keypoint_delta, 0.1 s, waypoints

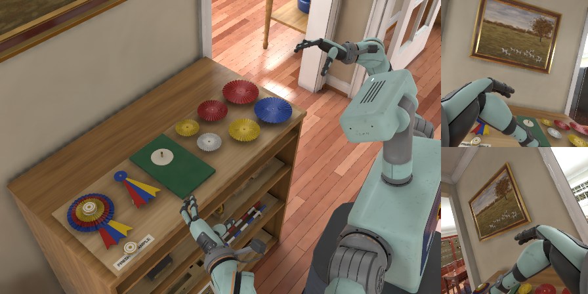R 260 766 1051, -71 18 -69, -69 -41 60, 81, tips 13 -10 103, 18 89 104, 3 90 105. L -15 801 562, 18 38 91, 88 34 -32, 81, tips 13 10 103, 18 -89 104, 3 -89 105. Base. Camera 1073, 0 73 68, 100 -1 0

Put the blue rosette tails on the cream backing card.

R500500500 L500500500 B534507450
